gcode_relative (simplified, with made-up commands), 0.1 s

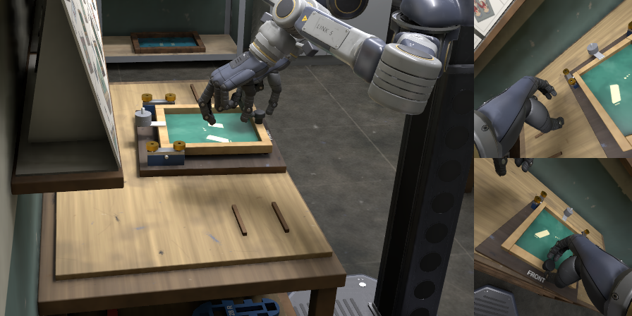R 333 -17 93, -3 1 -100, 100 -6 -3, 28, tips 14 24 124, 24 65 125, 6 67 124, -10 43 56, -22 42 50. L 445 159 161, 1 0 -100, -100 3 -1, 50, tips 15 -14 124, 23 -79 126, 6 -79 125, -10 -40 66, -21 -39 59. Base. Camera 734 1411 727, -22 -86 -46, -97 22 5

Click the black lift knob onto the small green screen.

T1 G91 G1 X1.6 Y-11.4 Z10.6 A0.0 B0.0 C0.0 S49.3
T1 M100 (thumb) 0.9 -0.8 0.0
T1 M100 (index) 0.0 1.5 0.0
T1 M100 (middle) 0.0 1.8 0.0
T1 M100 (little) -1.0 0.0 3.0
T2 G91 G1 X-18.5 Y1.3 Z5.4 A0.0 B0.0 C0.0 S50.2
